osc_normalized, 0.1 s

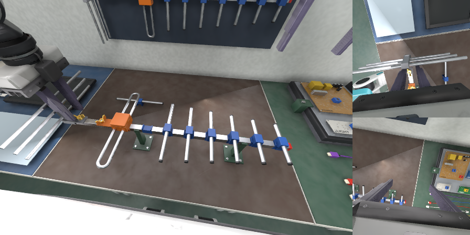R 550 -284 273, 0 0 -100, 0 -100 0, 128. L 365 353 126, 0 0 -100, 100 0 0, 30. Base. Head 8 52. Camera 144 11 433, 61 9 -78, 14 -99 0

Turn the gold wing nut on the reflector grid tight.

[0.000, 0.000, 0.000, 0.000, 0.000, 0.000, -1.00, 0.043, -0.005, 0.000, 0.000, 0.000, 0.000, 0.54, 0.000, 0.000, 0.000, 0.000, 0.000]
